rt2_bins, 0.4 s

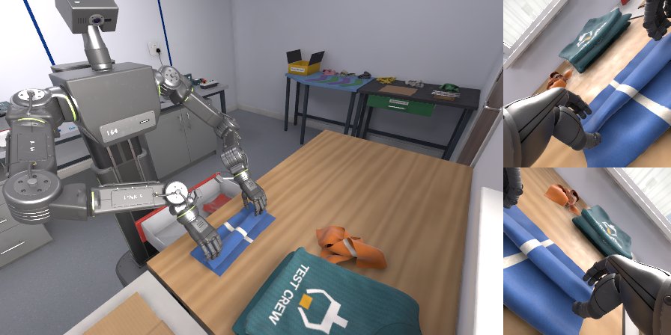R 552 -47 820, 3 0 -100, 100 9 3, 38, tips 13 14 104, 18 65 105, 4 64 105, -11 66 103, -23 67 92. L 544 159 820, 2 0 -100, -100 8 -2, 34, tips 12 -16 105, 17 -63 105, 4 -63 105, -10 -63 102, -23 -65 92. Base. Camera 965 -322 1412, -55 64 -54, 77 64 -3

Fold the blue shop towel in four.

0 129 128 115 128 128 128 124 128 126 128 128 130 128 128 130 128 128 129 128 128 129 128 129 127 115 128 128 128 137 128 130 128 128 126 128 128 127 128 128 126 128 128 126 128 128 128 128
